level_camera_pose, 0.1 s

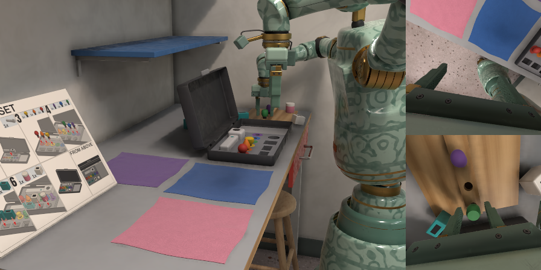R 260 422 1828, 0 100 0, 95 0 -31, 48. L 170 202 1044, 0 100 0, 11 0 99, 110. Base. Camera 469, 0 27 96, 100 1 0
R565606707500600500595500469048 L542551511500600500511500599110 B500500500

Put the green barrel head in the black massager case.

R565605707500600500595500469045
